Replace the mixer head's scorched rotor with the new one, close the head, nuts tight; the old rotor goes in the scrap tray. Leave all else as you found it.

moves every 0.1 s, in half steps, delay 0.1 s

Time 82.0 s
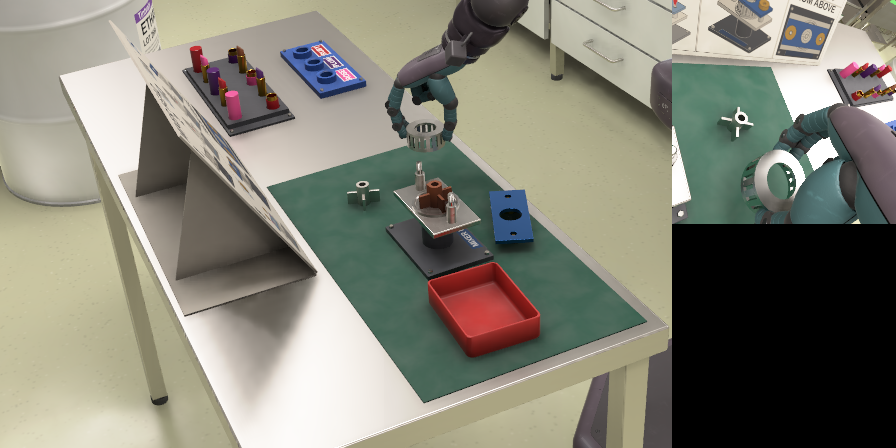C533 R515700610500600500410500543049t515513624i524576625m507577625r490542557l478542551e603585608

R502594501500510500500e440552415
R502566501500508500500e460544431
R502540501e475532451
R502518501501504503500e490516476
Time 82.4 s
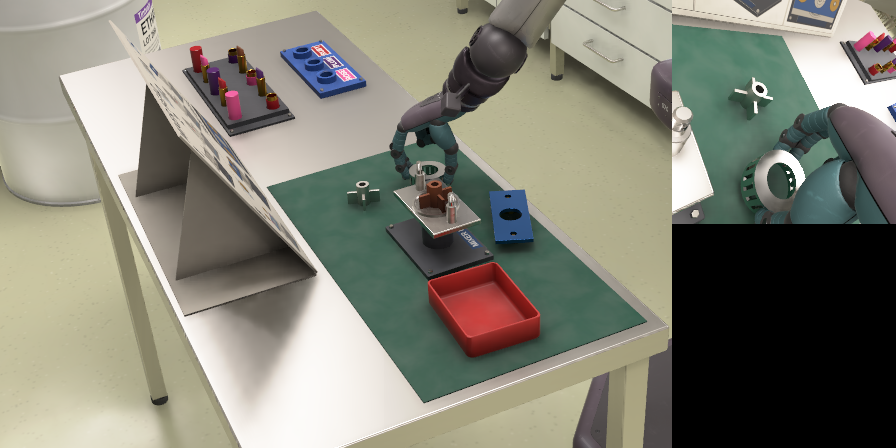C533 R515717610501600500413501549049t515513624i524576625m507577625r490542556l478542551e591593594

Re495506489
hold
hold
hold
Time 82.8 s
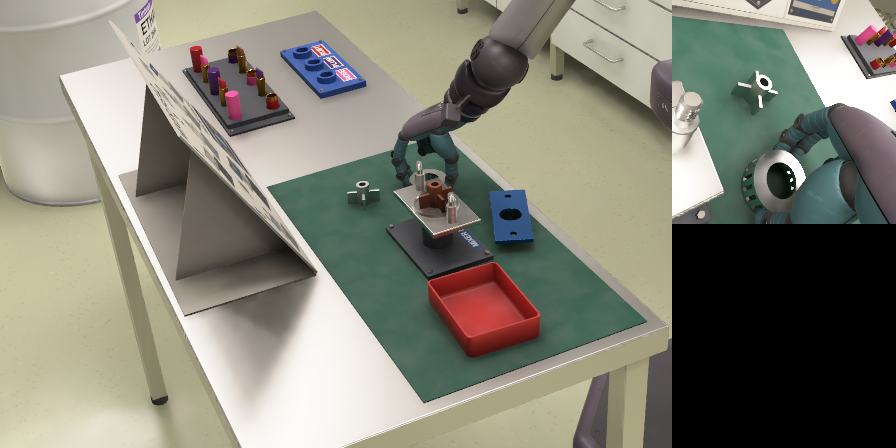C533 R515719610499600500413499550049t515513624i524576625m507577625r490542556l478542551e590595591

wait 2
Rt500511499i499494499m500493498
Rt500501500i500499500m500499500
Rt500498500i500502500m500502500
Rt500496500i500505500m500505500
Rt500494500i500510500m500510500r500499502l500499501
Rt500494500r500497503l501497503
Rt500499500i500505500m500505500r500499506l501498505
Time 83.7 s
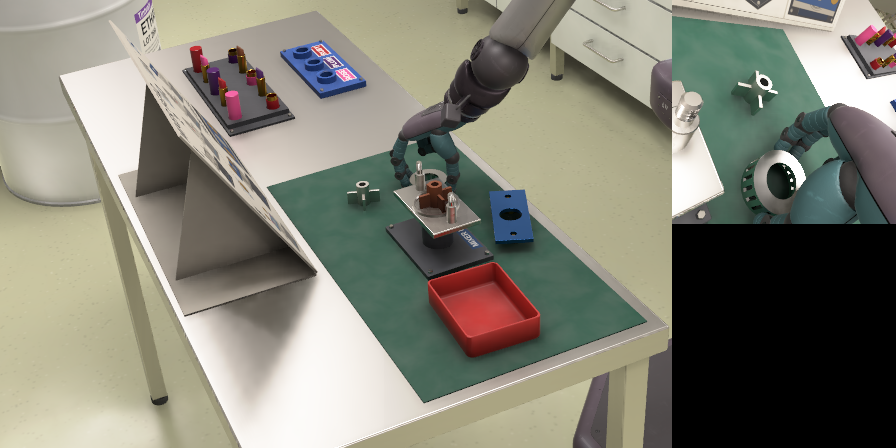C533 R515719610499600500413499550058t515508624i524581625m507582625r490542556l478542551e590595591

Rr500499504
Rr500500503l500500502
Rr500500502l500500503
R502492501r500500502
R502478501498498499500r500500502l500500503
